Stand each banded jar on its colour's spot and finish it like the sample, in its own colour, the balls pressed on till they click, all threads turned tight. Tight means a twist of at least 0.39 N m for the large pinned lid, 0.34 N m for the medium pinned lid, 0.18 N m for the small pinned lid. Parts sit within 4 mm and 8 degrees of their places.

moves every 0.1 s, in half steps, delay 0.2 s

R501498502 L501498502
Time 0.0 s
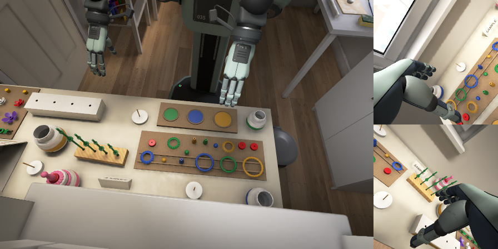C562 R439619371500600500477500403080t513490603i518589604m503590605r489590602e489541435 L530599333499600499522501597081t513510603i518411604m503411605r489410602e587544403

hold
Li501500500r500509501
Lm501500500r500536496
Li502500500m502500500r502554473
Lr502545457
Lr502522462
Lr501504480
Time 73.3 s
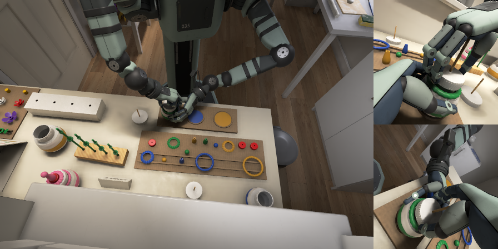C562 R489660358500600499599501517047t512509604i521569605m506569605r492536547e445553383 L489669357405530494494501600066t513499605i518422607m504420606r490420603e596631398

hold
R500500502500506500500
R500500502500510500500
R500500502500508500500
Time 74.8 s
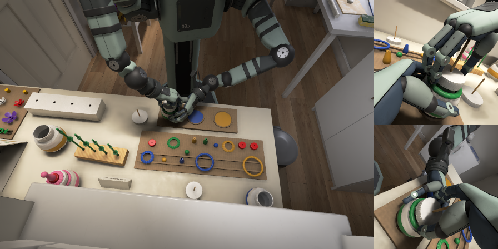C562 R489660358500600499599501513052t511507604i521571606m506572605r492536547e444553383 L489669357405531494493501600072t513503605i518419607m504418606r490418603e596631398

Rr500500505 Lt500511495i500488494r500491497
Rr500499505 Lt500505498i500496498
Rt500501500m499500500
Rr500499503 Lt500499500i500503501
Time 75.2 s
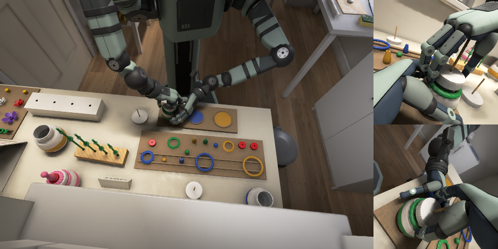C562 R489660358500600499599501512063t512501604i520577606m506577605r492535551e444553383 L489669357405531493493501600081t512516601i517404600m504406603r490406600e596631398

Li500502501
hold
hold
R502466502 L530490504
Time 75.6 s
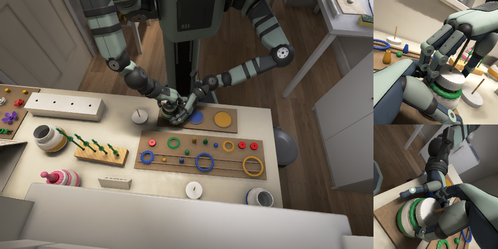C562 R489660358500600499599501512063t512502604i520577606m505577605r492534555e444553383 L489669357405531493493501600081t512515601i517406601m504405603r490405600e596631398

R502432502t500498500i500502499m500502500 L560480506
R502412502t500495500i500505499m500505500 L580472510
R501412496500504500500i500504500 L589470514500500498500
R500444478500516500500i500503500 L593468517500504488500
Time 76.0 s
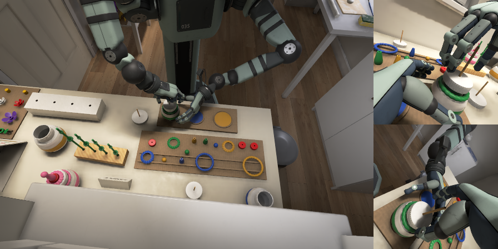C562 R489651358500600499599500512064t512501604i520578605m505578605r492534555e443549388 L497666358405531493493501600081t512515601i517406601m504405603r490405600e601628401

R502482462500528500500 L592468521501508476500e570418557
R501504453500534498500 L587466522500508469500e564416566
R501510455500534498500 L587468522500508467500
R498512459498536500500 L587466524501510465500
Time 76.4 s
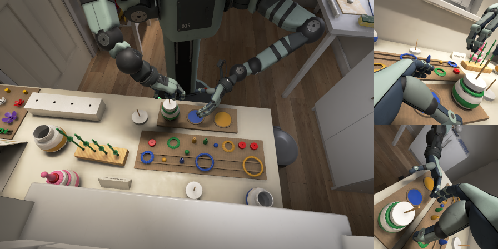C562 R489641352500600499600500497072t512497604i520582605m505582605r492534555e441544396 L518659362409542496496501600081t512515601i517406601m504405603r490405600e617614412

R500512461498536500500 L589466526501510465500
R500512459500536500500 L589468526499510465500
R500514459500536500500 L589468524499510465500
R500516459498536500500 L587468522499510465500
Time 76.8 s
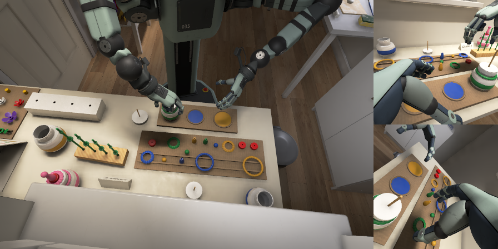C562 R489644342500600499595500470073t512497604i520582605m505582605r492534555e442547393 L538653367423564501503501600081t512515601i517406601m504405603r490405600e627597429

R500514459498534500500 L587468524497510465500
R500514461498534500500 L587470524497510465500
R500516461498536500500 L589468524495510464500
R500516459498536500500 L589468524495510464500
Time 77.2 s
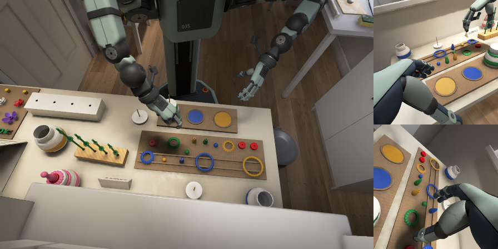C562 R489647333500600499584499446073t512497604i520582605m505582605r492534555e445549389 L559646372442581505510502599081t512515601i517406601m504405603r490405600e632591447

R500516461500536498500 L587468524495510464500
R498516461500536498500 L587468524495508464500
R498516459498534500500 L589468524495508464500
R500516461498526500500 L589468524493510464500
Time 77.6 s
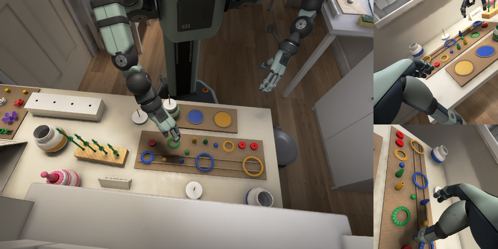C562 R490651324501600499565499424073t512497604i520582605m505582605r492534555e450551385 L579640378465593504517502598081t512515601i517406601m504405603r490405600e633593459

R499514465500516500500 L587468526493510464500
R498508479500508500500 L585470525495508466500
L583470523493506472500
L569474520495504483500
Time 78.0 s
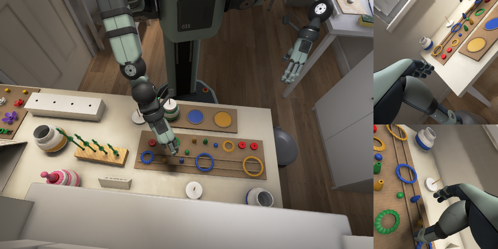C562 R490655315501600499551499414073t512497604i520582605m505582605r492534555e455555380 L599634383490599501524502597081t512515601i517406601m504405603r490405600e633597467

L550480516500502492500
L527490508
hold
L498498502
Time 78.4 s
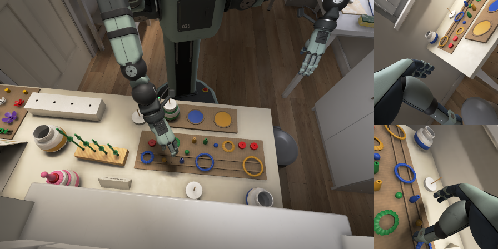C562 R490655315501600499551498414073t512497604i520582605m505582605r492534555e455555380 L613629387500600498527502596081t512515601i517406601m504405603r490405600e633601470

hold
hold
hold
hold
L496496499
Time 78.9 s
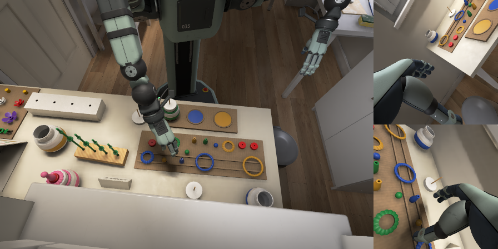C562 R490655315501600499551498414073t512497604i520582605m505582605r492534555e455555380 L613629387500600499527501596081t512515601i517406601m504405603r490405600e633601470

hold
hold
hold
B501500504
B504502516
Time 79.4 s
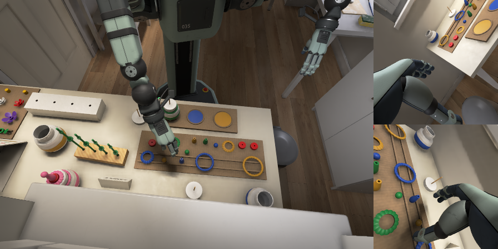C562 R490655315501600499551498414073t512497604i520582605m505582605r492534555e455555380 L613629387500600499527501596081t512515601i517406601m504405603r490405600e633600469

B507504532
B510505547
B513506558
B514507564
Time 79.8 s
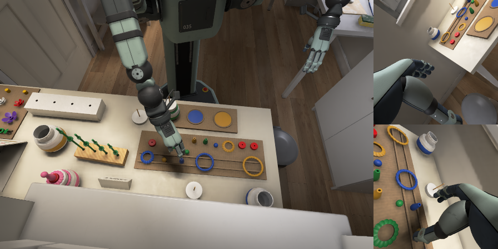C562 R498655313501600499555498417073t512497604i520582605m505582605r492534555e461555376 L618629391501600499522501598081t512515601i517406601m504405603r490405600e634600474

B514507565
B513507560
B512506551
B508504537
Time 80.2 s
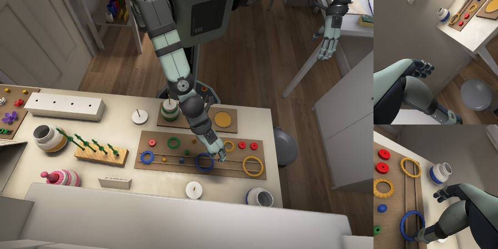C562 R531655310501600499570499429073t512497604i520582605m505582605r492534555e482555365 L634629409500600499503501600081t512515601i517406601m504405603r490405600e634601494

B504502521
hold
hold
hold
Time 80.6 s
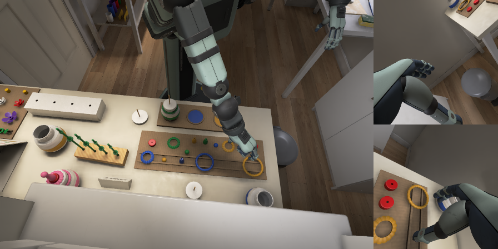C562 R553655311501600499578499438073t512497604i520582605m505582605r492534555e497555360 L643629422500600499491501600081t512515601i517406601m504405603r490405600e632601506

hold
hold
hold
hold
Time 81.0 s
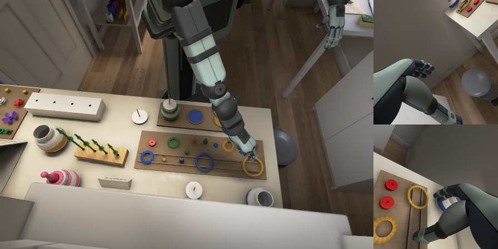C562 R552655311501600499578498437073t512497604i520582605m505582605r492534555e497555360 L642629422501600499491501600081t512515601i517406601m504405603r490405600e632600506

R506496475
R519494448
R527492427
R531490416
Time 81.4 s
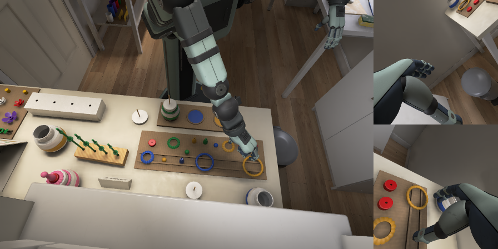C562 R553654309501600499578498437073t512497604i520582605m505582605r492534555e497556359 L642629422501600499491501600081t512515601i517406601m504405603r490405600e632600506

R532490411
R531490413500498500500
R530490415
R530490418
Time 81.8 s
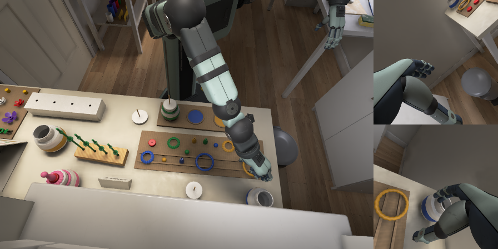C562 R560653291501600500578499437073t512497604i520582605m505582605r492534555e502566352 L642629422501600499491501600081t512515601i517406601m504405603r490405600e632601506

R524490435497500501500
R516492456
R508492476
hold
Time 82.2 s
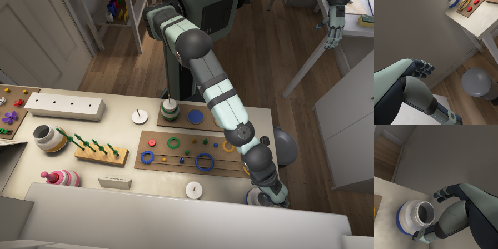C562 R567651274500600500578500438073t512497604i520582605m505582605r492534555e507583346 L642629422501600499491501600081t512515601i517406601m504405603r490405600e632601506

hold
hold
hold
hold
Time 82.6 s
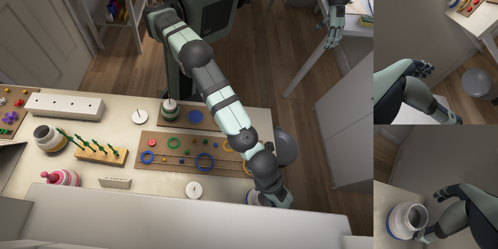C562 R568650270500600499578499438073t512497604i520582605m505582605r492534555e509588345 L642629422501600499491501600081t512515601i517406601m504405603r490405600e632601506

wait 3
R495520504499500497500
R495540504
R495546504
R496540502
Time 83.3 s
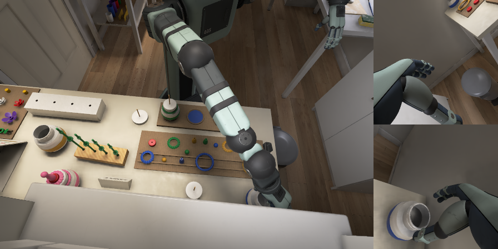C562 R568654271501600499578498438073t512497604i520582605m505582605r492534555e508588344 L642629422501600499491501600081t512515601i517406601m504405603r490405600e632601506

R496532502
R497522501
R497510501
hold
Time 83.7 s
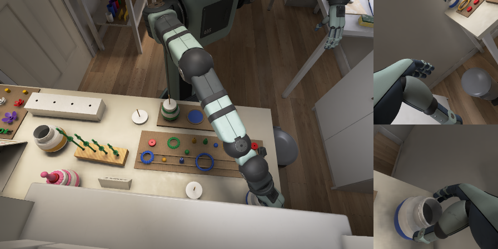C562 R568662271502600499578498438073t512497604i520582605m505582605r492534555e509593343 L642629422501600499491501600081t512515601i517406601m504405603r490405600e632601506

hold
Rt500505500i500496500m500496500
Rt500506500i500494500m500495500
Rt500506500m500495500
Rt500506500i500494500m500495500
Rt500506500i500494500m500495500
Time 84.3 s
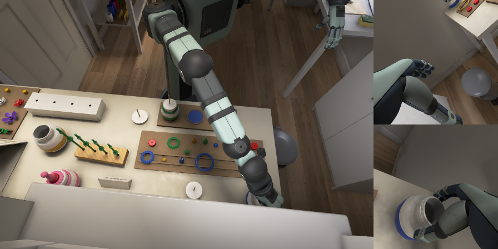C562 R568663271502600499578498438066t513500604i520578605m505579605r492534555e509594343 L642629422501600499491501600081t512515601i517406601m504405603r490405600e632601506

Rt500506500i500494500m500495500
Rt500505500i500494500m500495500
Rt500505500i500495500m500495500
Rt500500501i500499500m500495500
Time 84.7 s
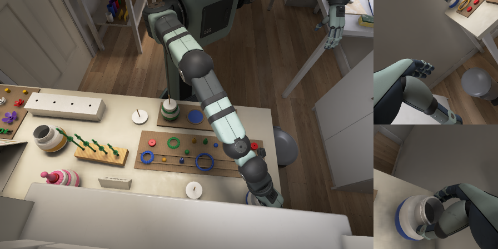C562 R568663271502600499578498438052t513507604i520571605m505573605r492534555e509594343 L642629422501600499491501600081t512515601i517406601m504405603r490405600e632601506

Rm500495500
Rt500506500i500498500m500499500
Rt501516498i499493500m500496499r500500498
Rt502525496i499489499m500492498
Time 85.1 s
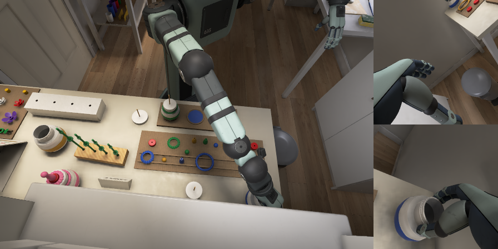C562 R568663271502600499578498438048t513508605i520569605m505569605r492534555e509594343 L642629422501600499491501600081t512515601i517406601m504405603r490405600e632601506

Rt502524495i499488498m500489497r500500497
Rt501524495i499486498m500488497
Rr500500498
Rr500500498
Rr500500498
hold
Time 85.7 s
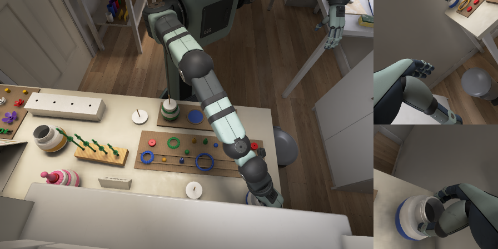C562 R568663271502600499578498438045t513511605i520568605m505569605r492534552e509594343 L642629422501600499491501600081t512515601i517406601m504405603r490405600e632601506

R496486510r500500498
R496464521
R494448543500494500500
R489448574500480500500r500501498
R488452591500472500500
